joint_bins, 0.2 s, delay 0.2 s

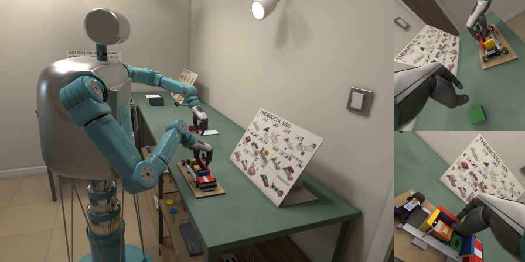R joints 36 14 -60 109 0 -84 52, 451 -2 59, 12 2 -99, 97 21 12, 0, tips 15 37 124, 16 56 126, 6 45 63. L joints 64 71 -74 113 79 -45 -5, 446 268 112, 0 0 -100, -70 72 0, 8, tips 15 -30 124, 15 -63 126, 6 -44 74. Torso joints 362. Base. Camera 346 -1025 600, 6 94 -35, 100 -5 4

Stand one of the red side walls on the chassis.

128 128 128 128 128 128 128 7 128 124 128 128 131 128 128 128 128 128 128 128 128 128 128 128 22 128 128 128 128 128 128 128 128 128 128 128 128 128
